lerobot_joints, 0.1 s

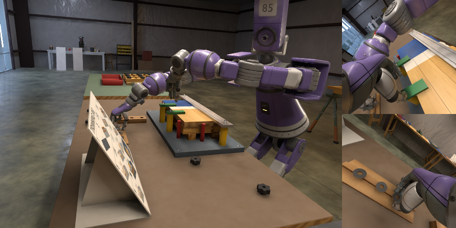R joints 108 37 -98 48 70 -41 39, 719 -346 23, 2 -1 -100, 97 -25 2, 21, tips 15 28 124, 24 65 125, 6 64 125, -10 42 56. L joints 122 -3 -85 62 117 -67 -42, 482 -203 203, -4 -2 -100, 23 97 -2, 43, tips 14 -18 124, 23 -76 125, 6 -76 125, -10 -40 66. Torso joints 403. Base. Camera 1090 749 450, -51 -81 -28, -86 51 6
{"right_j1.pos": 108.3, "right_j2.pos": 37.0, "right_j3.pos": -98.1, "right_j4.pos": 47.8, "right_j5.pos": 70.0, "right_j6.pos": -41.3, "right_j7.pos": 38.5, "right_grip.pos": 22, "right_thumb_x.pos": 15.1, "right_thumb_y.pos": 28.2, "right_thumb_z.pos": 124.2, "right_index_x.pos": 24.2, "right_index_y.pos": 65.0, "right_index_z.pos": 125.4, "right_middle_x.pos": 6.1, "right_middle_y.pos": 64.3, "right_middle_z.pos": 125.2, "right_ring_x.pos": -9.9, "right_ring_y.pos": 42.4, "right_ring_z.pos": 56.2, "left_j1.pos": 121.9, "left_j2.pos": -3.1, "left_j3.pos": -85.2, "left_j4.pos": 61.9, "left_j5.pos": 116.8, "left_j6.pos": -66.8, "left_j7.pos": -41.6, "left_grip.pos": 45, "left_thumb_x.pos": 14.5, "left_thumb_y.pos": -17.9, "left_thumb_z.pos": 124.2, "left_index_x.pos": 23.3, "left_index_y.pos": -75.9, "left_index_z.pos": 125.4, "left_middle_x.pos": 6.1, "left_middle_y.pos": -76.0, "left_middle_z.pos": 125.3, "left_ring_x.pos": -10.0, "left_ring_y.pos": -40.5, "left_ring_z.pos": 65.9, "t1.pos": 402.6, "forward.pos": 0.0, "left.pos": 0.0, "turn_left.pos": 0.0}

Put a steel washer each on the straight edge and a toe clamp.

{"right_j1.pos": 109.0, "right_j2.pos": 37.4, "right_j3.pos": -98.0, "right_j4.pos": 48.7, "right_j5.pos": 69.8, "right_j6.pos": -42.1, "right_j7.pos": 38.7, "right_grip.pos": 7, "right_thumb_x.pos": 16.3, "right_thumb_y.pos": 41.2, "right_thumb_z.pos": 121.1, "right_index_x.pos": 22.8, "right_index_y.pos": 57.1, "right_index_z.pos": 123.4, "right_middle_x.pos": 5.9, "right_middle_y.pos": 57.6, "right_middle_z.pos": 122.7, "right_ring_x.pos": -9.9, "right_ring_y.pos": 43.0, "right_ring_z.pos": 55.5, "left_j1.pos": 121.9, "left_j2.pos": -3.1, "left_j3.pos": -85.2, "left_j4.pos": 61.9, "left_j5.pos": 116.8, "left_j6.pos": -66.7, "left_j7.pos": -41.6, "left_grip.pos": 45, "left_thumb_x.pos": 14.6, "left_thumb_y.pos": -17.9, "left_thumb_z.pos": 124.2, "left_index_x.pos": 23.3, "left_index_y.pos": -75.9, "left_index_z.pos": 125.4, "left_middle_x.pos": 6.1, "left_middle_y.pos": -76.0, "left_middle_z.pos": 125.2, "left_ring_x.pos": -10.0, "left_ring_y.pos": -40.6, "left_ring_z.pos": 65.4, "t1.pos": 402.6, "forward.pos": 0.1, "left.pos": 0.1, "turn_left.pos": 0.0}
